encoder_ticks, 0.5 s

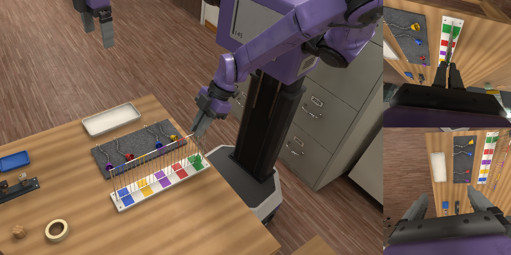R joints 152 8 15 78 13 -92 41, 555 -209 382, 0 0 -100, 0 100 0, 94. L joints 142 17 36 132 -94 -43 115, 439 87 170, 46 -7 -88, 15 99 0, 12. Torso joints 761. Camera 886 518 806, -49 -50 -71, -75 66 5
3779,2137,2220,2933,2198,1001,2511,94,3663,2237,2463,3550,973,1556,3359,12,761

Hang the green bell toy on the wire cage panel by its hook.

3779,2137,2220,2933,2198,1001,2511,94,3663,2237,2463,3549,973,1557,3359,27,761
